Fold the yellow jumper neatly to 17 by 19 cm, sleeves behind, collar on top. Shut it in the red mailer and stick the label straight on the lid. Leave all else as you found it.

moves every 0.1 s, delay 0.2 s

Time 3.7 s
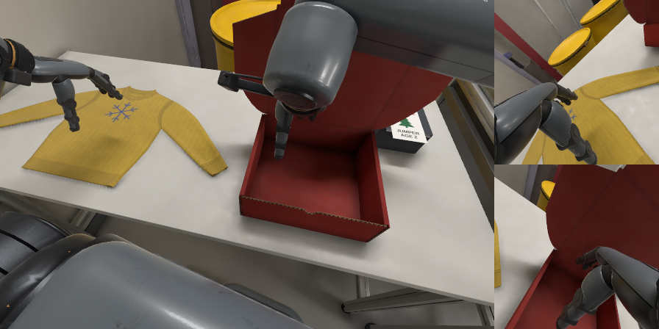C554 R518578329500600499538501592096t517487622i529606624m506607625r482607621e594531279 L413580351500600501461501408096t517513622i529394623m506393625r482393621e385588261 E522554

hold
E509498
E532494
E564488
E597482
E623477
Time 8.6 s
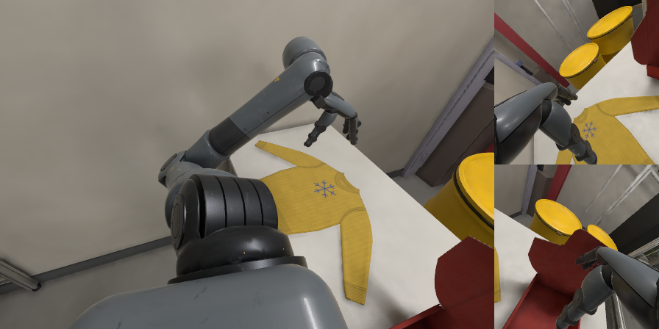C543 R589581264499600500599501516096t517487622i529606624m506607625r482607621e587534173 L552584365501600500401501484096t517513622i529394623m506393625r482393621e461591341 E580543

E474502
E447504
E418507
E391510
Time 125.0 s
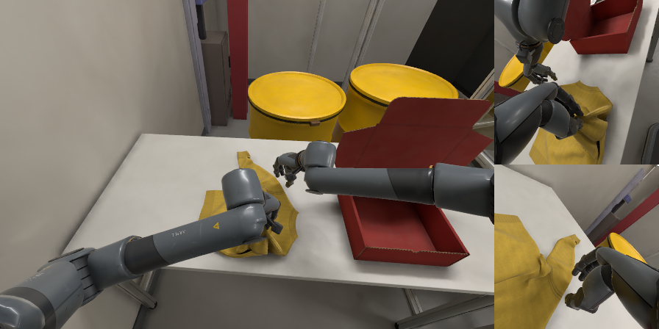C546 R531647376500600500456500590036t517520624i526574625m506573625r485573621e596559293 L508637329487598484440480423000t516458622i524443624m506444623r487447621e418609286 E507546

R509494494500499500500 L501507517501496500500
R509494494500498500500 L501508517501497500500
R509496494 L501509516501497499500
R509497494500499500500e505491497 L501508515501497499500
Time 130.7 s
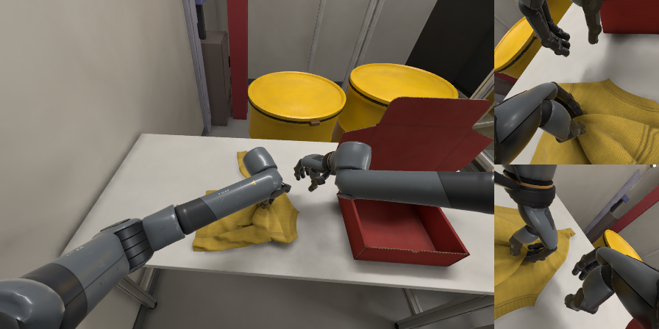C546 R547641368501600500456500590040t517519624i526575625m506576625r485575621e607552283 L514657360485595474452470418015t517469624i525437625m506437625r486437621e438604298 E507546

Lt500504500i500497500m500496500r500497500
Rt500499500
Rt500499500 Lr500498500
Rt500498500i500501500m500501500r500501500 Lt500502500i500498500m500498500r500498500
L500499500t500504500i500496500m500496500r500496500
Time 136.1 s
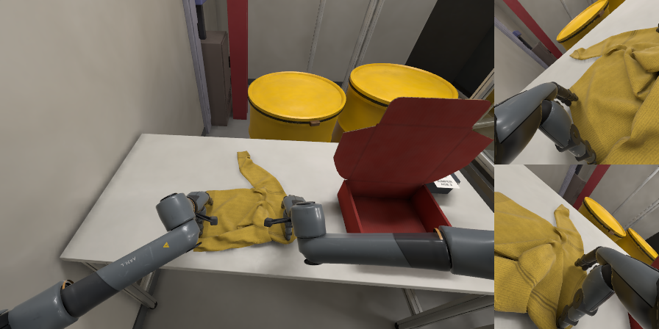C546 R531661344500600500510500600096t516489622i529601625m506604625r482604621e603578280 L462661349500600500490500401096t517510623i529397625m506396625r482396621e397608259 E507546

R500502500
hold
hold
hold
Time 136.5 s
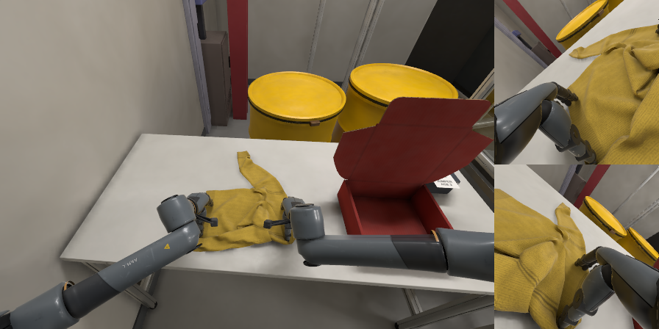C546 R531663344500600500510500600096t516489622i529601625m506604625r482604621e603579280 L462662349500600500490500401096t517510623i529397625m506396625r482396621e397608259 E507546

L500500499
R500501500 L500501499
R500502500 L500502500
R500503500 L500503500
L500502500
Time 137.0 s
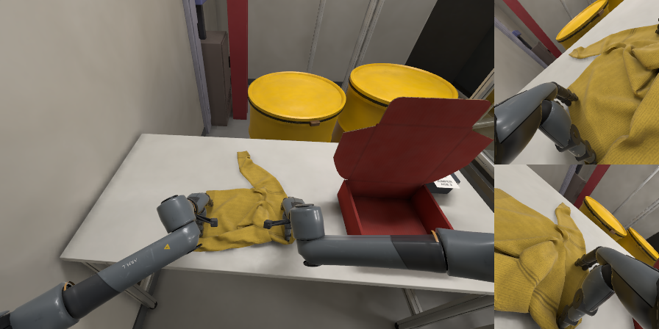C546 R531663344500600500510500600096t516489622i529601625m506604625r482604621e603579280 L462663349500600500490500401096t517510623i529397625m506396625r482396621e397608258 E507546

R500502499 L500502500
R500503499 L500503500
hold
R500502500t501500500
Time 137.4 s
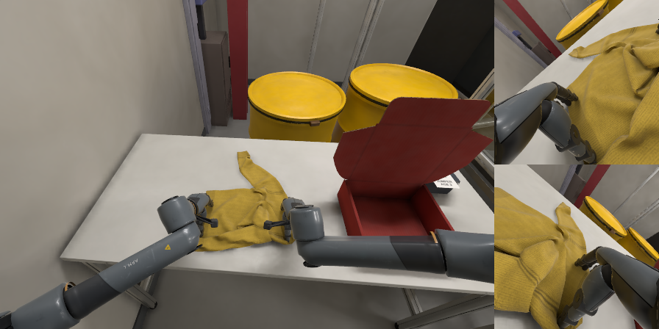C546 R531664344500600501509499600096t516489622i529601625m506605625r482604621e602580280 L462663349500600500490500401096t517510623i529397625m506396625r482396621e397609259 E507546

Ri500504499
R500503500i501505498m500499500
hold
Ri500504498
L499503501
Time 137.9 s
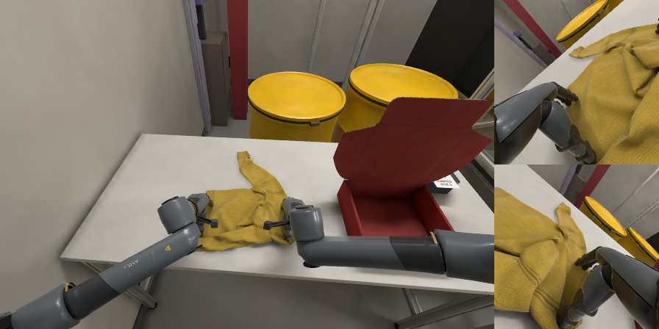C546 R531664344500600501509499600096t517489622i529602625m506605624r482604621e602580280 L462663349500600501490501401096t517510623i529397625m506396625r482396621e397609259 E507546

R501502500 L498503501
Ri501505498m500499500 L498502501m500499500
R501503500t501501500 L497502501
R502503499i501506498 L496503501
L496503502
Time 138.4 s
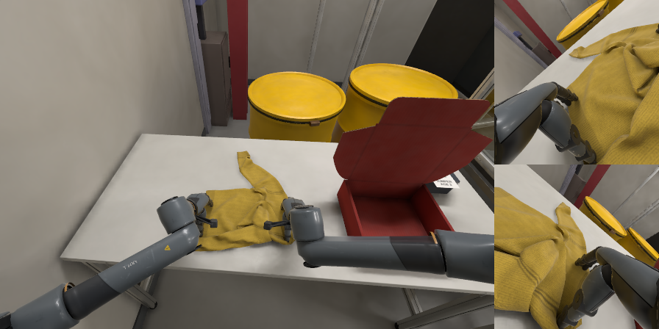C546 R531664344500600501509499600096t517489622i529603625m506605624r482604621e602580280 L461663350500600501490501401096t517510623i529397625m506395624r482396621e397609258 E507546

R503502499 L496502502
R503503499i500499501m500498501 L495502502i500498499m500501500
R503503499t499501499i500496501 L495503502
R503503499t499502500 L495503502
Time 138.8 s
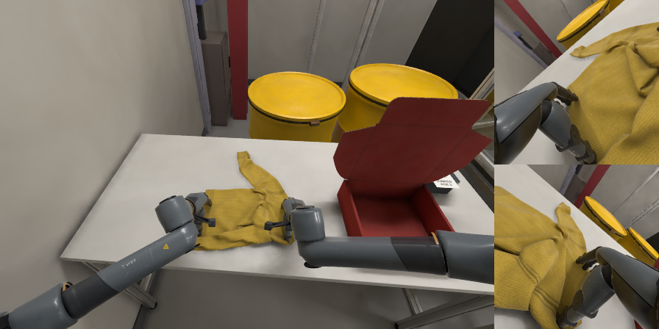C546 R531664344500600501509499600096t518490622i529608623m506605624r482604621e603580279 L460663350500600501490501401096t517510623i529397625m506395624r482396621e396608258 E507546

R504503499t499504500 L495502502i500496499m500501501
R504503499t500505502 L494503502
R504503499t500504501 L494503503i501495498m500501501
R504503498 L493503503
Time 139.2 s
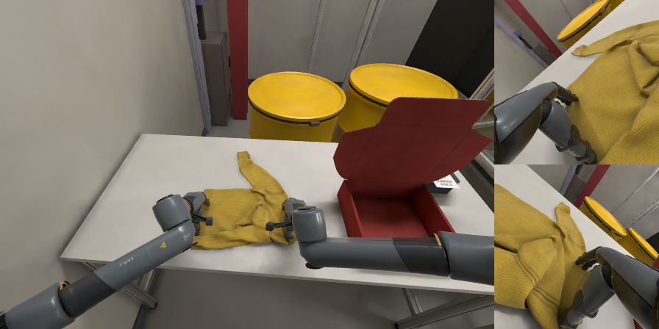C546 R532664343500600501509499600096t517492622i529604624m506605624r482604621e604580279 L458663351500600501490501401096t517510623i529398625m506395624r482396621e396607258 E507546

R505503498m500498501 L493503503i500499500
R505503499 L493503503i500499500
R504503499 L492503503
R504503499 L494503502m500502501
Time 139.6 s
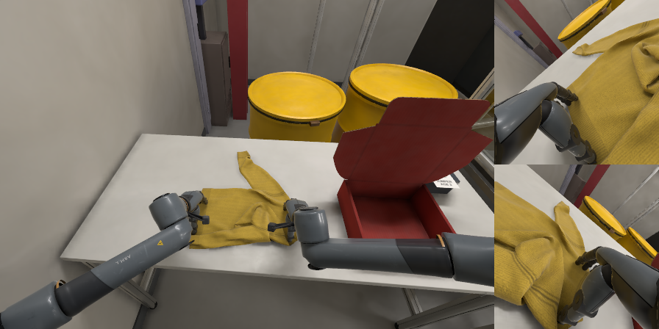C546 R533664343500600501509499600093t518494623i529604624m506605625r482604621e605579278 L456663352500600501489501401096t517510623i529397624m506395624r482396621e395606259 E507546

Rt499500500 L496503501
hold
hold
Lm500501500
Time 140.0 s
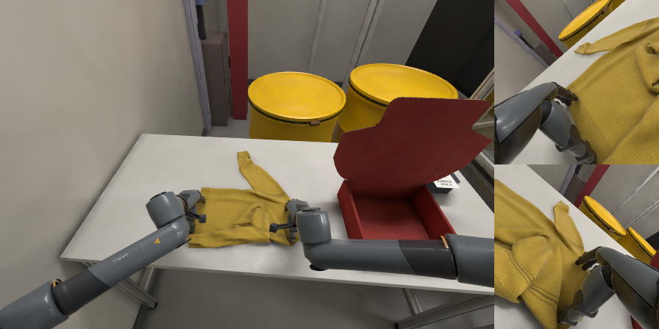C546 R534664342500600501509499600093t518495623i529604624m506605625r482604621e605579278 L454663353500600501489501401096t517510623i529397624m506396625r482396621e394606258 E507546

hold
hold
Rm500497500
hold
hold
Rm500498500
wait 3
Rm500499500 Lt500501500
hold
Rt501500500m500499501
Rt501500500
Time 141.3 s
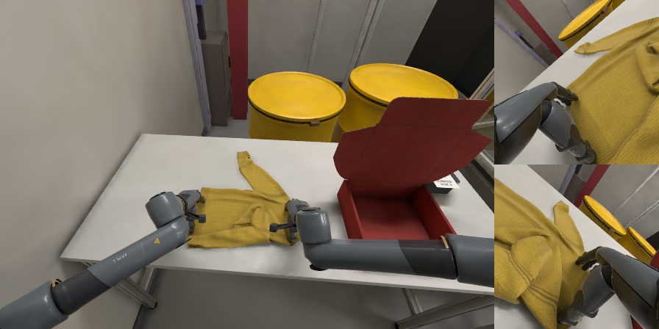C546 R534664342500600501509499600093t517494623i529604624m506604624r482604621e605579278 L454663353500600501489501401096t517511622i529397624m506396624r482396621e394606258 E507546

Rt501500500 Lt500497501i500502501m500502501r500504500
Rt499500500 Lt500493502i500504501m500504500r501506500
Li500504501r501506500
Rt499500500 Lt500496501r500505500
Li500502500m500503500r500504500
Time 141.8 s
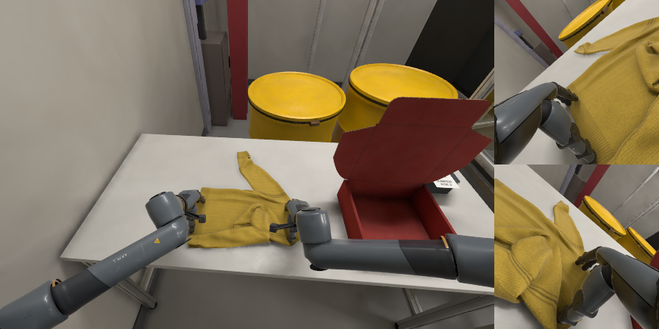C546 R534664342500600501509499600093t518494623i529604624m506604625r482604621e605579278 L454663353500600501489501401094t517508623i529399625m506397624r483401621e394606258 E507546

Lt500499500m500503501
Rm500499500 Li500502500m500503501r500502500
Rm500500501 Lm500503501r500502500
Rm500500501
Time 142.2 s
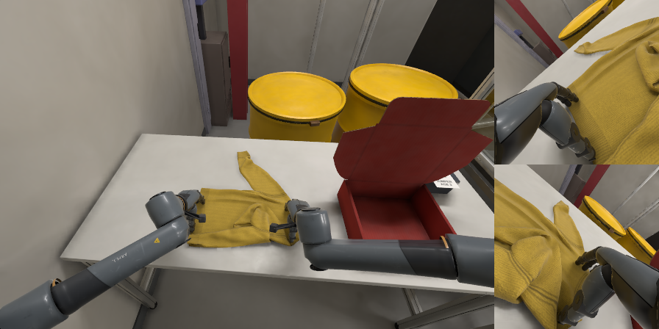C546 R534664342500600501509499600093t517494623i529604624m506604625r482604621e605579278 L454663353500600501490501401089t517506624i528401625m506399624r483406621e394606259 E507546

Rm500500501
Rm500499500 Lt499500500
Rm500500499
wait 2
R501500500t500501500m500498500r500499500 L500501500t500501500m500502500
R501498500t500502501i500498501m500496501r500497500 L501498500i500499500m500501500r500497500
R501495501r500498500 L501495500t500501500i500497500m500499500r499493500
R500493501t500500501i500497501m500496500r500498500 L501493500i500498500
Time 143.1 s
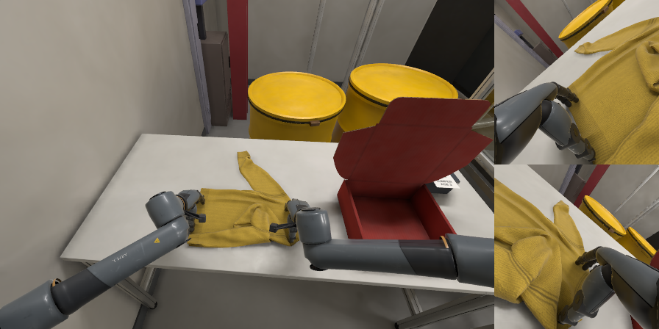C546 R534664342500600500509500600092t517495623i529604624m506604624r482604621e605579277 L454663353500600501490501401090t516507624i528402625m506400624r483407621e394606259 E507546

R499492500t499498500m500498500 L501492500
R499492500t499499500i500497500r500497500 L502492500t500498500i500502500m500501500r500500499
R499492500 L501492500t500497501i500501500r500505500
R498492500t500502500i500498500m500497500 L501493500t500493502i500503501m500504501
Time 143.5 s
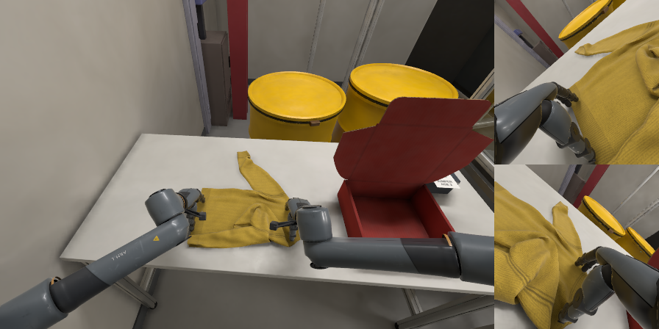C546 R534661342500600500510500600089t517495624i529601625m506600625r483602621e606577277 L454660353500600500490500401092t516508623i528400625m506399624r483400621e394605259 E507546

R499492503t500501500i500500501m500499500r500496500 L501492502t500496500i500503500m500505500r500503500
R500492506t500508501i500496501m500498500r501494500 L501492505m500505500r500503500
R500491511t500501500i500498500m500498500r500498500 L501492510i499506499m500504500r500504500
R500490515t500506500i499494499m500492500r500495500 L501492514t500497499i500503499m500505500r500505500
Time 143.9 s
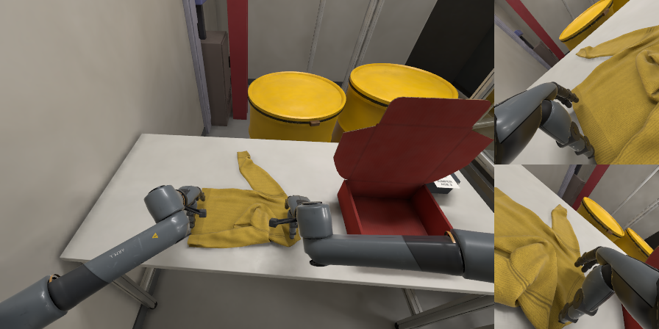C546 R534658343500600500510500600086t517496624i528599625m506598625r483598621e606576278 L455657353500600500490500401082t517501625i528403626m506404625r483405621e393605260 E507546

R501491518t500501499i499493499m500495500r500495500e496491509 L501493517i500503500m500505500r500505500
R501492520t500505499i499491499m500494500r501493500 L502493519t500494500i500505500m500505500r500505500
R500493521t500508500i500496500m500495500 L502494519i500504500m500505500r500505500
R500494521t500506500i500495500m500493500r500495500 L502495519t500493500i499506500m500505500r500505500
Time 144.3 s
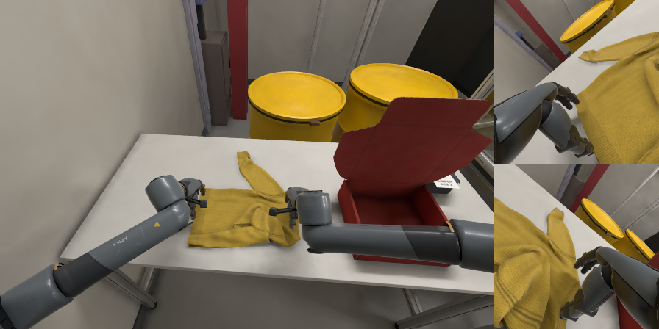C546 R534654350500600500510500600073t517501624i528591625m506592625r483591621e605573281 L455654360500600500490500401074t517499624i528408625m506409625r484410621e395604266 E507546

R501496520t500505500i500495500r500495500 L502497518t500490500i499509500m500505500r500505500
R500497518500499500500t500504500m500495500r500495500 L502498516t500490500i499506500m500505500r500505500
R499499515500498500500t500504500i500495500m500495500r500495500 L502500513t500496500m500505500r500505500
R499500513500497500500t500504500i500495500m500495500r500495500 L502501512t500497500i500505500m500505500r500505500
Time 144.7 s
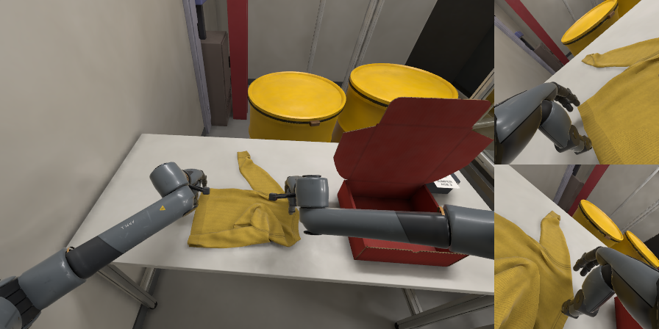C546 R534652358500600500509500600060t517508624i527584625m506585625r484585621e602572285 L456652368500600500490500401058t517490624i527417625m506415625r484416621e398604272 E507546

R498501512500496500500t500504500i500495500m500495500r500495500 L502502511500499500500t500497500m500505500r500505500
R498502512500496500500t500504500i500495500m500495500r500495500 L502502511i500505500m500505500r500505500
R498503511500496500500t500504500i500495500m500495500r500495500 L502503510499500500500t500496500i500504500m500505500
R498504510500496500500t500504500i500495500m500495500r500495500e495498505 L502504509t500496500i500505500m500505500r500504500
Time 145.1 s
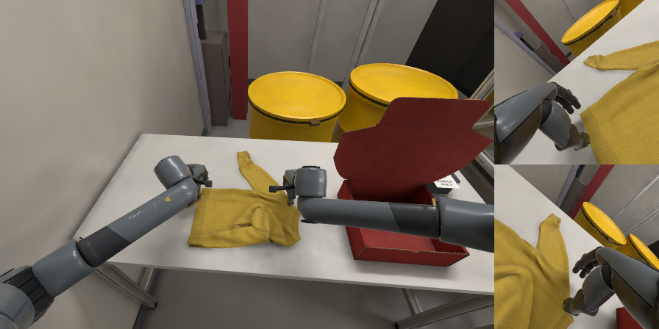C546 R533652364500600499504501600050t517513624i526579625m506579625r484579621e599572287 L457652373500600499491499400047t517485624i526422625m506421625r485422621e401604276 E507546

R498505509500497500500t500504500m500496500r500496500e494499505 L502504508t500496500
R498504508500497500500t500504500i500497500m500496500r500496500e495500504 L502504508t500498500m500501500r500503500
R498504507500497500500t500504500 L502505507t500493499i500505499m500503499
R498504506500498500500i500498500 L502504506t500499500i500502500m500501500
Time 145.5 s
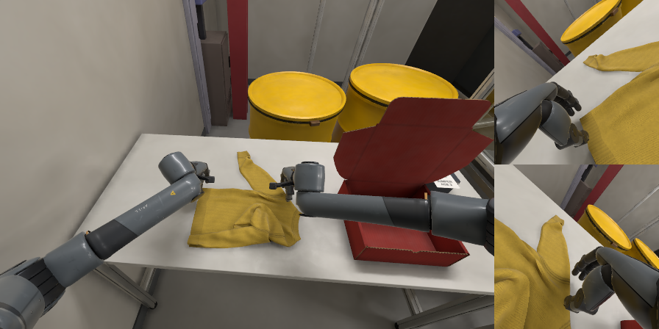C546 R533654369500600499499501600040t517517624i526573625m506574625r485574621e597572289 L458654377500600498491498400038t517481624i526427625m506426625r485426621e404605279 E507546

R499503504t500509498i500494499m500497499 L501503503500500501500t500494499i500504499m500503499
Rt500502500i500499500m500500499 Lt500501500i500499500m500501500
Ri500501500m500501500
Rm500501501
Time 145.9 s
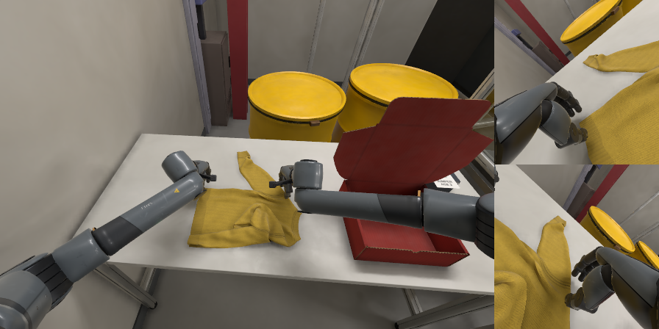C546 R532655371500600499497501600030t517523623i526569624m506571624r485572621e595572290 L459655379499600498491498400031t517477623i526430624m506429624r485428621e405605280 E507546

R499500500 Lt500501500m500499500
R497500504500499500500
R495500509i500501500m500501500 L500501500
R493501513501499500500 L500502501
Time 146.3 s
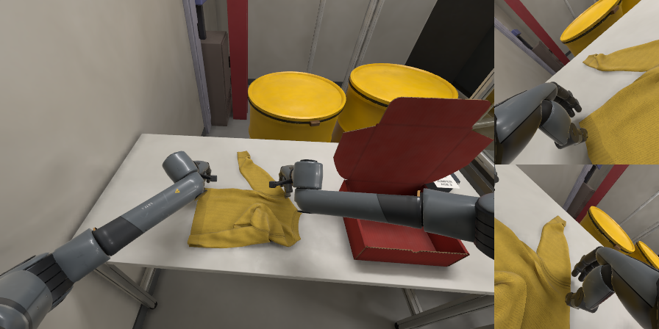C546 R532655371500600499496501600033t517522624i526571625m506572625r485572621e595572290 L459655379499600499491498400033t517478623i526429624m506428624r485428621e405605280 E507546

R493502514501498500500t500499500r500501500 L500503501
R492502514500498500500 L501503501
R492502515500498500500 L501503500
R492502514501498500500 L501503500
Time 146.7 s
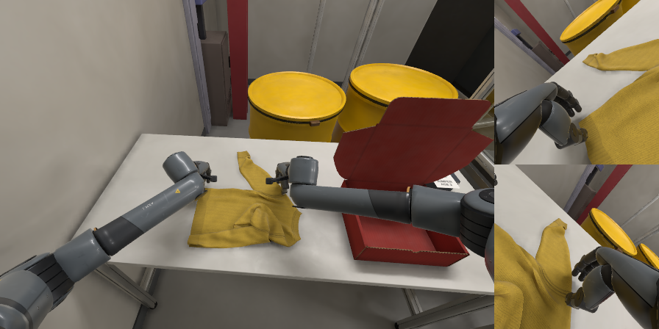C546 R529656377500600499494501600034t517522624i526572625m506573625r485572621e590573293 L459656379499600498491498400033t517478623i526429624m506428624r485428621e406605280 E507546

R493503513501498500500t500499500i500501500r500501500 L500504500
R494504510501498500500 L500504500
R495504508501497500500m500501500 L501504500
R496505506 L501504500
